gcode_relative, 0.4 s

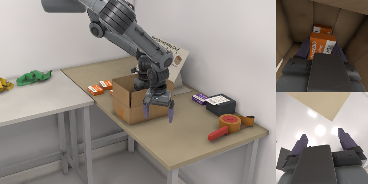R 396 -307 224, 4 13 -99, 95 -32 0, 94. L 334 160 91, -7 12 -99, -86 -51 0, 65. Base. Camera 305 -1720 972, 0 91 -41, 100 0 1

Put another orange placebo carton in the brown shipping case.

T2 G91 G1 X1.1 Y0.7 Z-37.2 A-0.2 B0.3 C0.3 S79.8
